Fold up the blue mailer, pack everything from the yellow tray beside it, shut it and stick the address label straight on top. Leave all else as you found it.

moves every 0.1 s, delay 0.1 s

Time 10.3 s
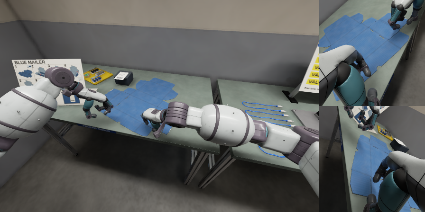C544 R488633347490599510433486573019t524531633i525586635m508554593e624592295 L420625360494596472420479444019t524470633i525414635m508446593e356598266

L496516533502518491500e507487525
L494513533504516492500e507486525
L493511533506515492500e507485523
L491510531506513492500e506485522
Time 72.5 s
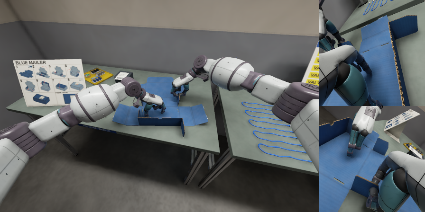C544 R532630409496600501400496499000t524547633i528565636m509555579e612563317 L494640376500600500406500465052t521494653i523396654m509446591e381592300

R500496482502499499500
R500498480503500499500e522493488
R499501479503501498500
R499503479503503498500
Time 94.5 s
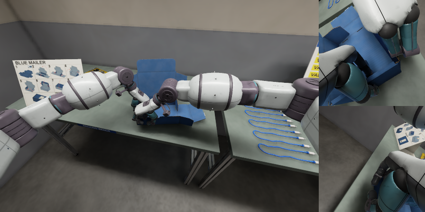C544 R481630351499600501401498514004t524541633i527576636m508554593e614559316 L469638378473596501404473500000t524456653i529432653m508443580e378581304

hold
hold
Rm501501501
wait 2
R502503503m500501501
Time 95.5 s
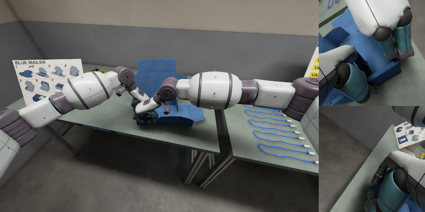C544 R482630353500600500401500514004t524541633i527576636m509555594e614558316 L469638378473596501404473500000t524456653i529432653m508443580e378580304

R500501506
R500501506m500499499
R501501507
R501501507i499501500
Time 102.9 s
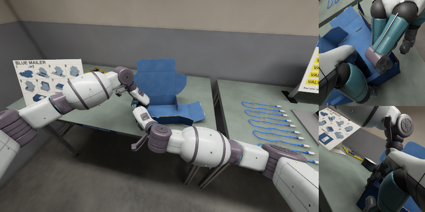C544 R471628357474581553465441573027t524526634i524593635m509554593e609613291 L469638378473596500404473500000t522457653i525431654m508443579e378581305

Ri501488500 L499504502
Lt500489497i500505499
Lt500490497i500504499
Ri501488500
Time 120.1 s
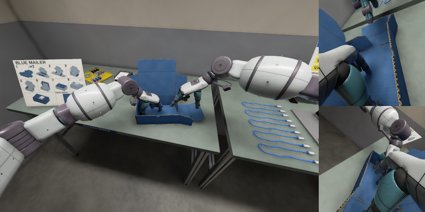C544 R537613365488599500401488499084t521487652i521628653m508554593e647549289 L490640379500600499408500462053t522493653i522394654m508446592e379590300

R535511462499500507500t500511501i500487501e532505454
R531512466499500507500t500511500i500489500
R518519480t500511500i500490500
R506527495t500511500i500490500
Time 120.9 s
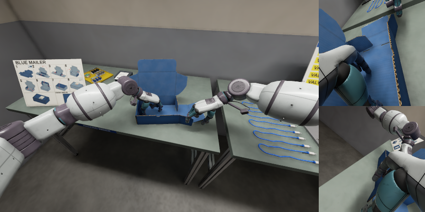C544 R549628352479598500402479499044t522513653i522600654m508554593e657556273 L490640379500600500408500462053t521493653i521394654m508446592e379590300

R507501531t500508500i500495500
R501500533t500501500i500496500
R494501532t500510498i501485498m500500497
R487500531500500500500t501521496i503476495m500499496
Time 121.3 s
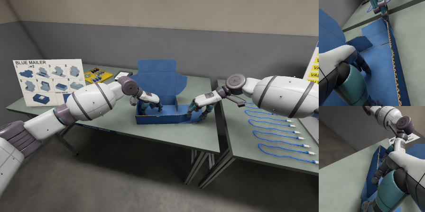C544 R551627365479598500402479499033t522521653i522593654m509554592e653557280 L490640379500600500408500462053t521493653i521394654m508446592e379590300

R480500526t501522496i503479496e482501524
R475501520t499494501i498513502m500500503e483499522
R471501513t499485503i496524504m500500503e484500520
R470502507i496528504e487502515
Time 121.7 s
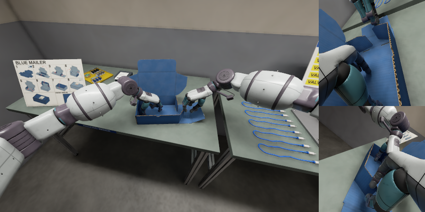C544 R542627374479598499402479499013t522534651i523582653m509553591e645558290 L490640379500600500408500462053t521493653i521394654m508446592e379590300

R470502500i498517501m500501501e490501511
R473502493e494500507
R478502489i500504499e498499503
R483503488i500499500
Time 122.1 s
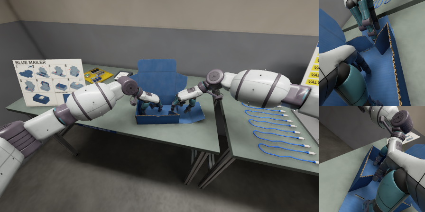C544 R530627372480598500402480499036t521523653i520603655m509554593e640558295 L490640379500600500408500462053t521493653i521394654m508446592e379590300

R489502489i500496500
R493503490i501495500
R494503490i501494500
R495503491i501494499
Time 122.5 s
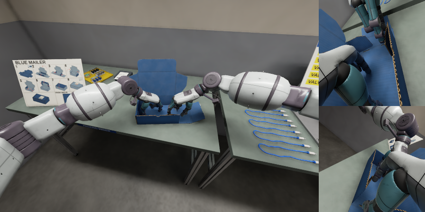C544 R524627366479598500402479499034t521522653i521598655m509554593e641558295 L490640379500600500408500462053t521493653i521394654m508446592e379590300

R497503495i501495500
R499502501i501496500
R499497509
R499490516i500497500e493494508
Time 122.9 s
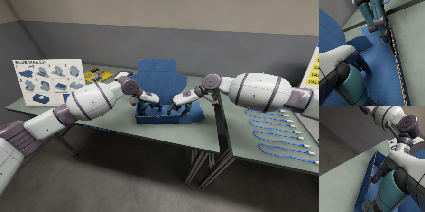C544 R524627364479598500402479499031t521523653i522594655m509554593e641558294 L490640379500600500408500462053t521493653i521394654m508446592e379590300

R501482519e494490508
R506479518t500501500i500497500e498490504
R517484515t500505500i501495500e503493499
R528489515i501495500e507494494
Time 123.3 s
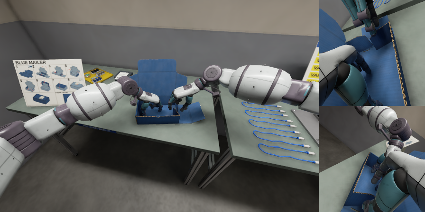C544 R525619371479598500402479499029t521523653i522591655m509554593e640555297 L490640379500600500408500462053t521493653i521394654m508446592e379590300

R537495515t500505500i501495500
R542499515t500504500i500496500
R544504514499500503500t500504500
R544506514499500506500t500503499i500497499e511508485
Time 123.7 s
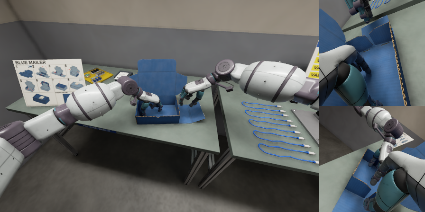C544 R544616377477597500403477499020t521529653i523585655m509554593e645555291 L490640379500600500408500462053t521493653i521394654m508446592e379590300

R544511513499500511500t500509498i501491498m500500497e510512484
R544513513500500516500t499500500i499500500m500500501
R544516512500500518500t500503500i500497500m500500499
R542518512499500517500t500497501i499504501m500500502
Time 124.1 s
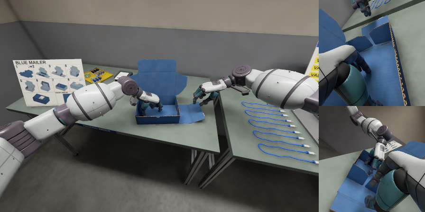C544 R562620381457590500410457499015t521533653i523582654m509554592e648564284 L490640379500600500408500462053t521493653i521394654m508446592e379590300

R530523510499500514500e493535495
R516527506499500511500e489539497
R505521503
R501509503i500501500
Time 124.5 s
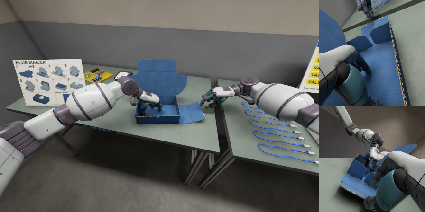C544 R571628383443582499418443499016t521532653i523583655m509554593e645576283 L490640379500600500408500462053t521493653i521394654m508446592e379590300

R499503502500500500500
R499503502
R499504502
R498514502e496511499
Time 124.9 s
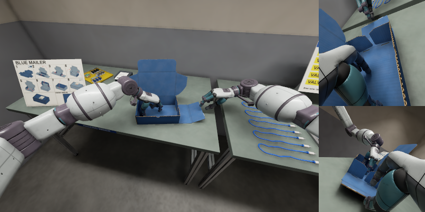C544 R571628383443582500418443499017t521532653i523584655m509554593e645577283 L490640379500600500408500462053t521493653i521394654m508446592e379590300

R495523501e493520498
R491522501e492521498
R487512502e493516498
R483505502e495510499
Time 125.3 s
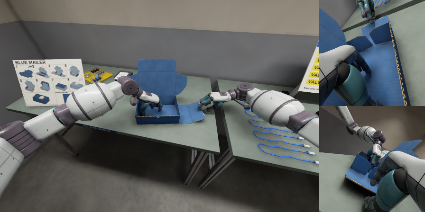C544 R568635383442582499418442499017t521532653i523584655m509554593e642583282 L490640379500600500408500462053t521493653i521394654m508446592e379590300

R483502501
R484497501
R485491502
R487481502
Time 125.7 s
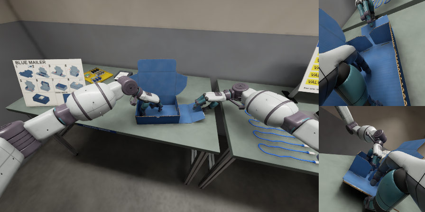C544 R560633383443582500418443499017t521532653i523584655m509554593e641586283 L490640379500600500408500462053t521493653i521394654m508446592e379590300

R487472502500500501500
R487469502500501503500e504490501
R485471502499501504500e503491501
R482472502499500504500e501494503
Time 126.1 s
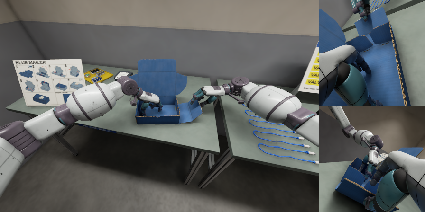C544 R555621383441581500419441500018t521531653i523584655m509554593e642583283 L490640379500600500408500462053t521493653i521394654m508446592e379590300

R478475501500500504500t500502500e499498504
R474478501500500504500e497499504
R472481501500500504500e495500506
R470485501500500504500t501503499e493503507
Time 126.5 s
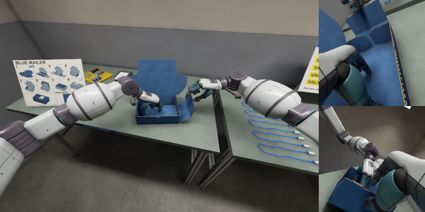C544 R544610382437577500423437500018t521530654i523584655m509554593e642581284 L490640379500600500408500462053t521493653i521394654m508446592e379590300

R469488502500500504500
R467492501499500505500e487516507
R466496501499500505500t500502500e485520506
R465501501500500504500e485517507
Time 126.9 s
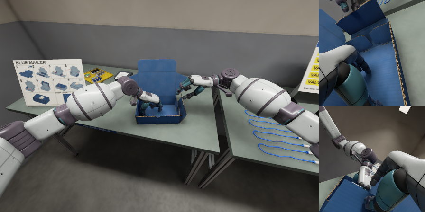C544 R530604381432574499426432500016t522532653i523584655m509554593e638584287 L490640379500600500408500462053t521493653i521394654m508446592e379590300

R466504502500500503500e485512507
R469512501500500502500e486512506
R476516501e489511504
R495517502t500499500e496508499
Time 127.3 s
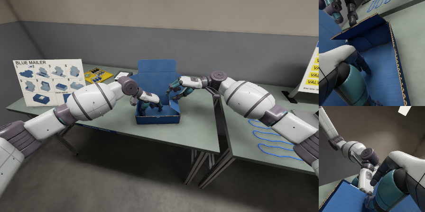C544 R516606381430571499429430499016t521533653i523584655m509554593e631590291 L490640379500600500408500462053t521493653i521394654m508446592e379590300

R514512504t500497500i500502500e504504494
R522510504t500495500e507501492
R523511503e507501492
R521511503t500493501i499502500e506500493
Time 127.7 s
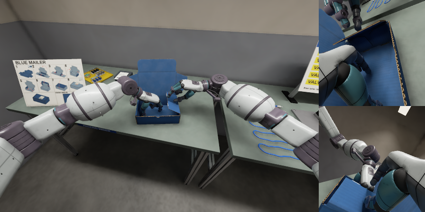C544 R521610381430571500429430499017t521533652i523586655m509554593e631592289 L490640379500600500408500462053t521493653i521394654m508446592e379590300

R517514503t500495501i499500500e505501494
R513516503499500498500t500495501
R509518503499500496500t500501500i500499500
R504517503500500494500
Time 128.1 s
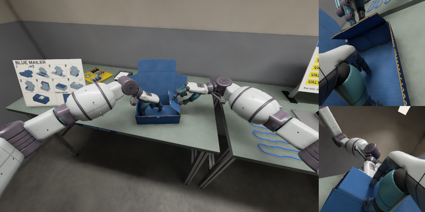C544 R529616381431573500427431500022t521528653i522587655m509554593e634592287 L490640379500600500408500462053t521493653i521394654m508446592e379590300

R499518502500500493500t501512498i502490498m500500498
R496518502500500492500t502521495i503480495m500499496
R495517503500500491500t502522494i504477494
R496513503500499488500t501515496i502483495m500500496
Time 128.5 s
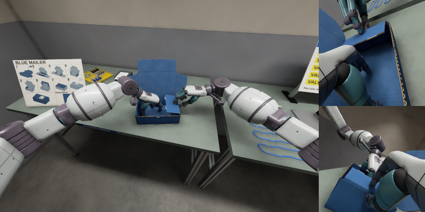C544 R528622382439579500421439500006t522540651i524578653m509554590e634591288 L490640379500600500408500462053t521493653i521394654m508446592e379590300

R495510502500498486500t500506499i501494499m500500496e500481511
R494509501500498486500t499497501i500499500m500500496e500480512
R494511501500499486500t499493502i499504501m500500497
R495514502499499485500t499492502i499505501m500501499
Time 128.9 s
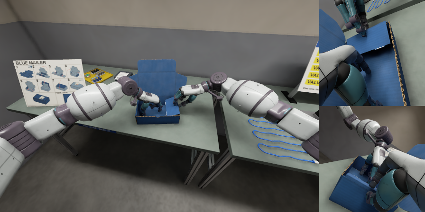C544 R528623382454589500411454498001t523543650i524575652m509554586e634584292 L490640380500600500408500462053t521493653i521394654m508446592e379590300

R496514502499498485500t500496501i500502501m500500501
R499512502500498484500t501503499i501496499m500500501
R502512502500499482500t501505499i501493499
R503509503500500482500i501495499e496477514
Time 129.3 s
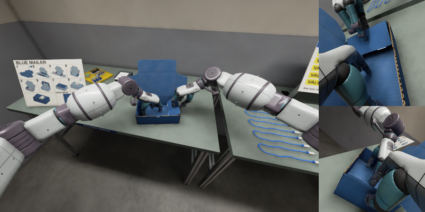C544 R528627381478598499402478496007t522540651i524580653m509554586e632575298 L490640379500600500408500462053t521493653i521393654m508446592e379590300

R504503503501500482500t500501499e495475514
R505504503501500483500e493479513
R505504503500500484500
R506508503500500487500i501493498
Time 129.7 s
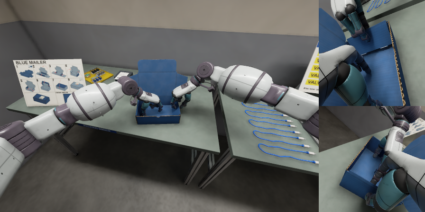C544 R530627382500600500400500496007t523541650i523583654m509554586e631568303 L490640379500600500408500462052t521492653i521393654m508446592e379590300

R506512503500500490500i501490498
R505515503500500491500i501488497
R505517503500500491500i501486498
R506517503500500491500i502485497
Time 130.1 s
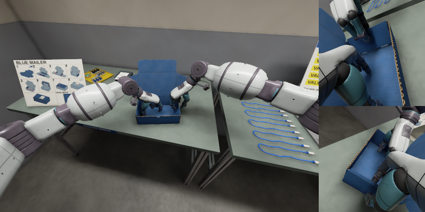C544 R531629382513599501401513496008t523541650i523584653m509554586e628564307 L490640380500600500408500462052t521492653i521393654m508446592e379590301

R506515503500500491500t499493503i500502501m500500507
R506515503499500493500t499496503i499506501
R507517503499500495500t499499501i500498500m500500507
R507520503499501496500t501513497i502484497m499501504
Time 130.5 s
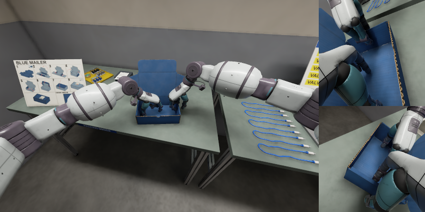C544 R531630382523597502403523496014t522536653i522587654m509553585e625563310 L490640380500600500408500462052t521492653i521392654m508446592e380590301

R506522503t502524492i504472492m499501501
R507521503t503524491i505473491m500501499
Rt502517494i504476492m500501500
Rt501507498i503483495m500501500
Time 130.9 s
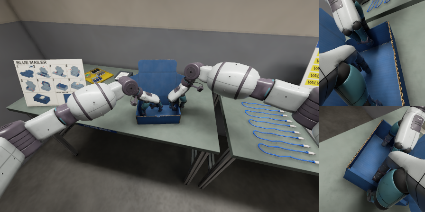C544 R530632382525597503403525496000t523551648i524577652m509555579e624563310 L490640380500600500408500462052t520491653i521392654m508446592e380590301

Rt500506499i502485496
Rt500505499i502486497
Rt500502500i501490498m500500501
Rt500499500i501494499
R510516502498500500500t500496501i501496499m500500501
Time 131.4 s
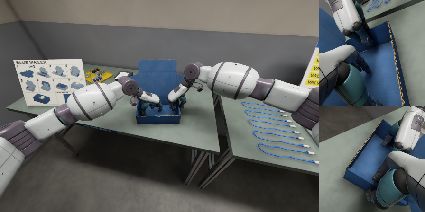C544 R530632382525597503403525496000t523550650i524577653m509556577e624563310 L490640380500600500408500462052t521491653i521392654m508446592e380590301

R510517502498500502500t499494501i500498500
R510517503498500504500t499494501i500499500
R511518502498501505500t500498501i500497500e507507493
R511519502498501504500
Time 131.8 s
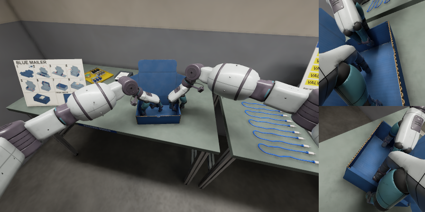C544 R530633382521598503402521495002t522544651i524577653m509557575e624564310 L490640380500600500408500462052t521491653i521392654m508446592e380590301

R512519502498501503500t500502500i500496499
Rt499492502i499503501m500498507
Ri499504502m500498517
R502504504499500500500i499504502m500498519 L502503504499500500500
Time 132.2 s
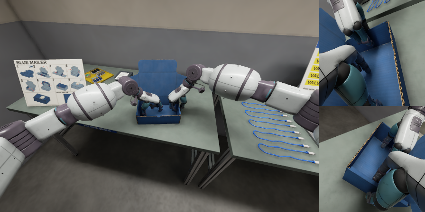C544 R530633382519598503402519496008t521540653i523580655m509556576e625564309 L490640380500600500408500462052t521491653i521392654m508446592e380590301

Rm499499521
Rm499501517
Ri500498500m499502515 L500503501500500501500
Ri500497499m499503515 L500504501
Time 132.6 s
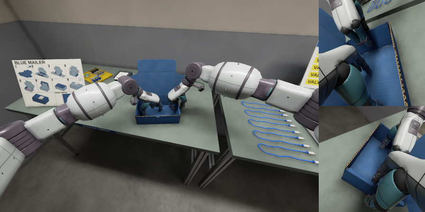C544 R529631382519598504402520495010t521537653i523582656m509552588e624563309 L490640379500600499408500462052t521491653i522393655m508446592e379590300

Ri501496499m499504516
R506517500m499505515 L500506502
R512526499496501502500 L498513501499500502500
R514527498496501503500i500498500m500500502 L497519499499500504500
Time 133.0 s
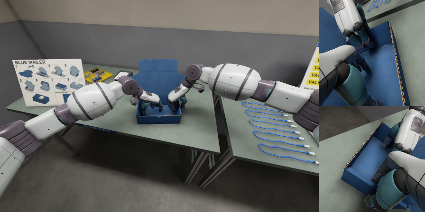C544 R529634382519598502402519495012t521537653i524579655m508559599e625565308 L490640379500600500408500462051t522489653i522390654m508446592e380590300

R514525498m501498503 L496520499
Rm501496504
Rm501494503
R510513502499502502500m500493502
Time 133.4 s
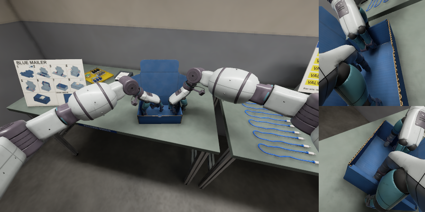C544 R530638381518598500402518494012t521536653i523579655m508560598e624567308 L490641380499600500407499462051t521487653i522385654m508446592e380590301

hold
Rm500493501
Ri500501500m501492501
R511511503499501501500t501501500m501492500
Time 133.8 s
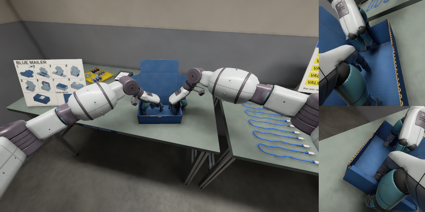C544 R530638381518598501402518495011t521537653i523577655m508559598e625567308 L491640380499600500407499462051t521487653i522385654m508446592e380590301

R509510503499501498500i500501500m501492499
R508507502499502496500m500492499e499494502
R506506502499502495500t500501500m500492498
R504504503500502494500m500494499
